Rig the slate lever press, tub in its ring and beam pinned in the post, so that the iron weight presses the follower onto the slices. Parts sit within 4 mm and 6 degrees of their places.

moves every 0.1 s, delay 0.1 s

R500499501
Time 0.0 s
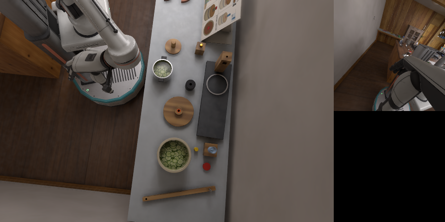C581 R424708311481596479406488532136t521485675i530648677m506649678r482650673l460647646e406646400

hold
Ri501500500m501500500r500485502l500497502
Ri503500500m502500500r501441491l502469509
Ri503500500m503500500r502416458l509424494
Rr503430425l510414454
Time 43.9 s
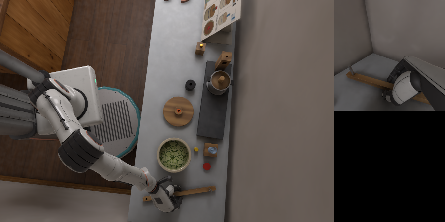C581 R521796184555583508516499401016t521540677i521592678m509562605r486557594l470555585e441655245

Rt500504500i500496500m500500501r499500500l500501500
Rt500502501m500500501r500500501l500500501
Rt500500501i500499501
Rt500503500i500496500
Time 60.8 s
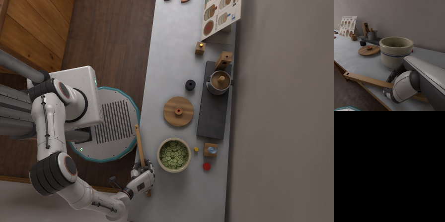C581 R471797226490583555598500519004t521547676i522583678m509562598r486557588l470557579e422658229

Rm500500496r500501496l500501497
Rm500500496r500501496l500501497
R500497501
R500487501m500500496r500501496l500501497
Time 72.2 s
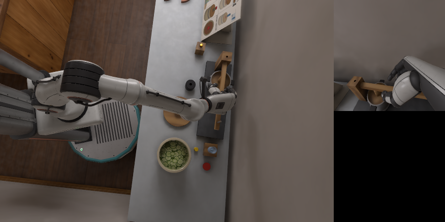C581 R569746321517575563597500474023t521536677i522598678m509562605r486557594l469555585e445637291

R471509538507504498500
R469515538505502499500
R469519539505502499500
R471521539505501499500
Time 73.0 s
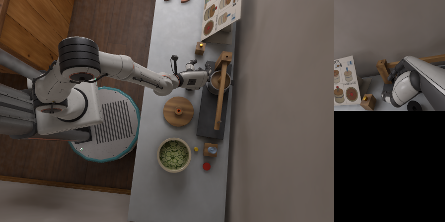C581 R545762358526562574594500467023t521536677i522598678m509562605r486557594l470555585e444637308

R495528542510500496500
R505526540510501497500
R511525538508501497500
R511519531505501498500
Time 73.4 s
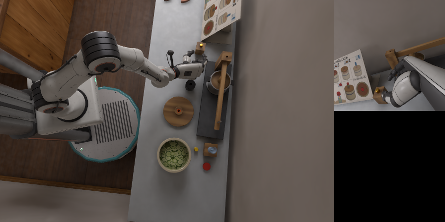C581 R547774377529551581594499467023t521536677i522598678m509562605r486557594l470555585e455652320

R508513523
R505505512
R502501503
hold
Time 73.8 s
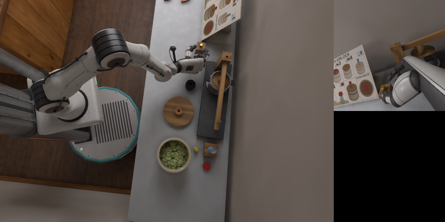C581 R549778384530549582594499466023t521536677i522598678m509562605r486557594l470555585e457657324

hold
R499498499
hold
R502501504t500505500i500495500
R506506513
R506509517t500505500i500495500
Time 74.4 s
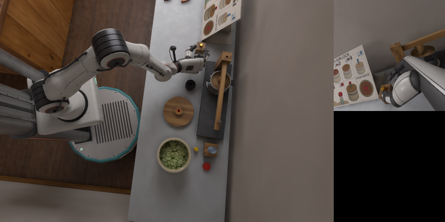C581 R550779385530549582594500466020t521538677i522596678m509562605r486557594l470555585e458659326

R505508515t500501500i500498500
R503504508t500504499i500495499m500500498r500500498l501500498
Rt500504500i500495500m500499500r499500500l501500500
R499499500t500509500i501491500m500500501r500500501
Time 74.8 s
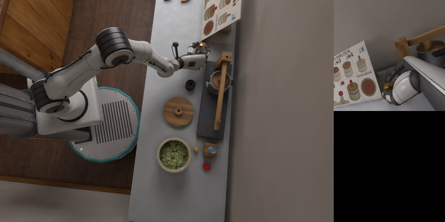C581 R552782391530549582594500466015t522541676i522592678m509562605r486557593l470555585e459662328

Rt500510500i501490500m500500501r500500501l500500501
Rt500501499i500497499
Rt500505498i500494498m500500497r500501497l500501498
Rt501510497i501490497m500499495r500500496l501500496
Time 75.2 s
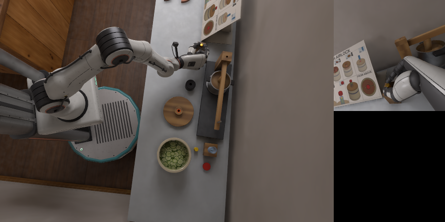C581 R552782391530549582594499466003t522549677i523584678m509562606r486557594l470555585e459663329

Rt501512497i502490497r500500496l501501496
Rm500500495r500500496l501501496
R500498498t501511497i502490497m500500495r500500496l501501496
Rr500501496
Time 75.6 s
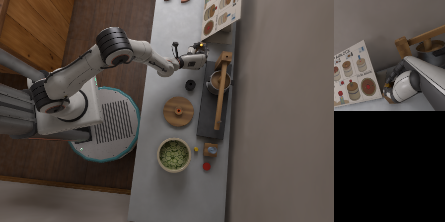C581 R552782391530549582594500466001t522549676i523583678m509561600r486557589l470556580e459663329

Rm500500496r500501496l500501497
R499498499m500500496r500501496l500501497
hold
R499497499m500500496r499501497l500501497
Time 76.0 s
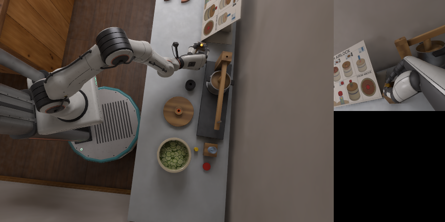C581 R552782391530549582594500466001t522550676i523583678m509562594r486558583l470558576e458662329

R499487499
R499476499m500501497r499502498l500501498
R499470499
R499470499m500502498r500502498l500501499
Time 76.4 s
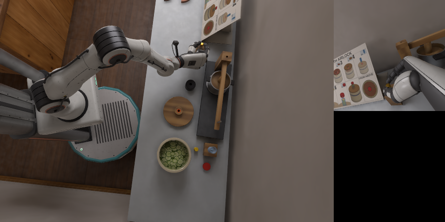C581 R552775390530549582594499466002t522550676i523583678m509562590r486559581l469559573e455656327

R500469498500502500500
R501468497500504500500
R503460492500508500500
R506455485500511500500
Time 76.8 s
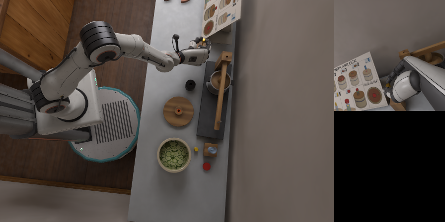C581 R553761389534549580592499461003t522550676i523583678m509564589r486561579l469560572e447645325

R510452480500512500500
R513455476500513500500
R517457473500513500500
R519462471500513500500
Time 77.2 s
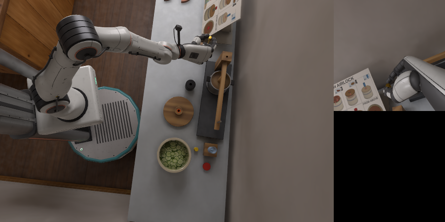C581 R558741380548549572583500445003t522550676i523583678m509564589r486561579l469560572e437635320

R525469469500515500500
R529478468500517500500
R531489473500518499500
R528500478500518499500
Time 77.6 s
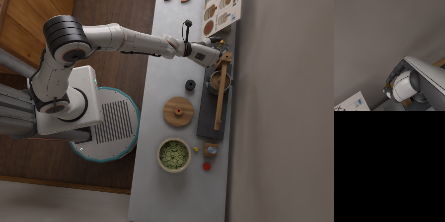C581 R571729366563549560569500427003t522550676i523583678m509564589r486561579l469560572e436634319

R518507487499516500500
R509508493499513500500
R502505497
R500502498500503499500
